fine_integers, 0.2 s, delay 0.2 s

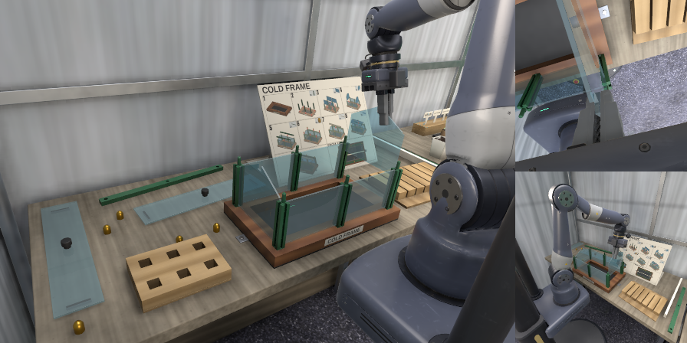R 362 -137 245, -30 0 -96, 0 -100 0, 3. Base. Camera -154 569 504, 74 -49 -46, -53 -85 6
36190,-13732,24541,-31036,25,4703,340,0,0,0

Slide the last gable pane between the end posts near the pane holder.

36248,-13679,18029,-31048,30,4691,0,3,14,-2
